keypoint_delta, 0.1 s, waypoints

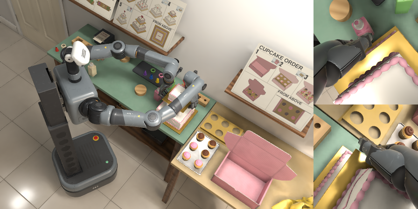R 331 1460 1100, -38 87 30, 71 48 -51, 0, tips 67 95 79, 27 81 105, 6 85 111, -16 79 105. L 242 1451 1106, 51 78 -36, 62 -63 -47, 0, tips 67 -95 79, 27 -81 105, 6 -85 111, -16 -79 106. Base. Camera 1632, 8 81 58, 100 -10 0

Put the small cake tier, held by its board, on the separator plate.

R501507499499499501499499501t499500500i500500499m500500500r500500501 L500507500499501502499501502t500499500i500501500m500500500r500500500 B500500499
